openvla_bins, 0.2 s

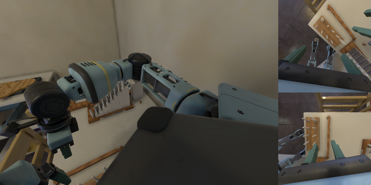R -255 194 324, -17 86 48, -65 -47 60, 42. L -210 243 184, 0 79 61, 53 -52 67, 110. Base. Head -57 38. Camera 607, 0 -79 -62

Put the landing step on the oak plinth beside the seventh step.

128 128 128 128 128 128 97 128 128 128 128 128 128 255 129 117 126 128 128
